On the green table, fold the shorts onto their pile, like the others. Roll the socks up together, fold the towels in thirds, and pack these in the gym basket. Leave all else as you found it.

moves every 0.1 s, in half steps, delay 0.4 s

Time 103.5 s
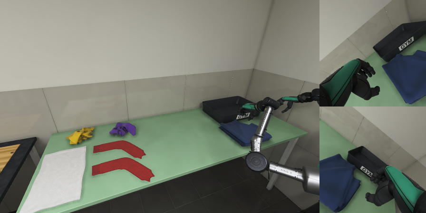C527 R728629499486597517458478588037t515521625i521572626m504572625r488573621l472575609e804645451 L651629471500598522525521405037t515479624i521428625m504428626r487427621l472425609e623646386

R496498497 B510526506
B512531506
B514535507
B516540509
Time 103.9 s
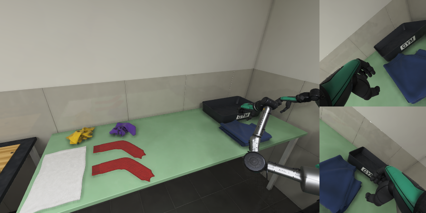C527 R723629499485597517458478588037t515521625i521572626m504572625r488573621l472575609e799645451 L646629470499598522525521406037t515479624i521428625m504428626r487427621l472425609e619646385

B518545510
B519549511
B520553511
B521556512
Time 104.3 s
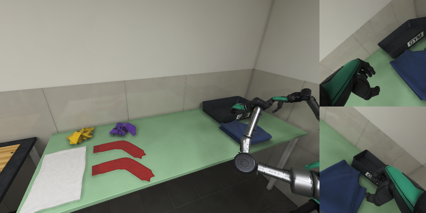C527 R708629499485597517456478587037t515521625i521572626m504572625r488573621l472575609e784645452 L631629469499598522527521406037t515479624i521428625m504428626r487427621l472425609e605646383

B523560513
B524563514
B525566514
B526568514
